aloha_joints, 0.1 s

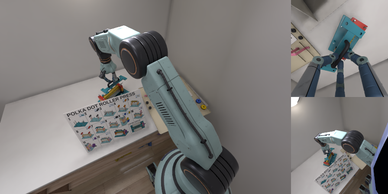R joints -14 43 64 -2 68 -10, 600 145 196, -2 0 -100, 91 41 -2, 16, tips 0 -11 147, 15 12 149, -14 12 149. Torso joints 290. Base. Head -26 54. Camera 37 178 732, 52 -25 -81, -44 -90 0
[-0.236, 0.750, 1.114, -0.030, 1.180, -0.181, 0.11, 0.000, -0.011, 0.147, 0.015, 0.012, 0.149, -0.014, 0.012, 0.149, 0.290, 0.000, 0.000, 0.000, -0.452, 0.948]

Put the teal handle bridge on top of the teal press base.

[-0.277, 0.825, 1.043, -0.028, 1.172, -0.193, 0.01, 0.000, -0.001, 0.142, 0.011, 0.006, 0.148, -0.011, 0.006, 0.147, 0.290, 0.000, 0.000, 0.000, -0.452, 0.948]
